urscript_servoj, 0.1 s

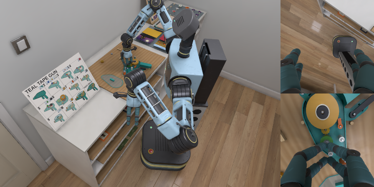R joints -33 134 9 122 -70 47 90, 391 -303 61, 0 -1 -100, -66 75 -1, 0, tips 19 -9 130, 19 6 130, -19 6 130, -19 -5 130. L joints 169 85 -131 127 -62 115 -44, 302 330 297, 0 0 -100, 0 -100 0, 112, tips 19 66 131, 19 -66 131, -19 -66 131, -19 66 131. Torso joints 648. Base. Camera 287 893 1064, -1 -66 -75, -100 -5 6
servoj([-0.5811, 2.3333, 0.1592, 2.1290, -1.2240, 0.8192, 1.5717]) # right
rq_move(255) # right
set_thumb([0.019, -0.009, 0.130]) # right
set_index([0.019, 0.006, 0.130]) # right
set_middle([-0.019, 0.006, 0.130]) # right
set_ring([-0.019, -0.005, 0.130]) # right
servoj([2.9419, 1.4874, -2.2940, 2.2242, -1.0752, 2.0128, -0.7594]) # left
rq_move(0) # left
set_thumb([0.019, 0.066, 0.131]) # left
set_index([0.019, -0.066, 0.131]) # left
set_middle([-0.019, -0.066, 0.131]) # left
set_ring([-0.019, 0.066, 0.131]) # left
set_torso([0.648])
set_base([0.000, 0.000, 0.0000])

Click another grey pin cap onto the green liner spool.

servoj([-0.6162, 2.3262, 0.1658, 2.1176, -1.2461, 0.8045, 1.5795]) # right
set_thumb([0.019, 0.000, 0.126]) # right
set_index([0.019, -0.008, 0.123]) # right
set_middle([-0.019, -0.008, 0.123]) # right
set_ring([-0.019, 0.009, 0.123]) # right
servoj([2.9387, 1.4784, -2.2957, 2.2192, -1.0735, 2.0068, -0.7610]) # left
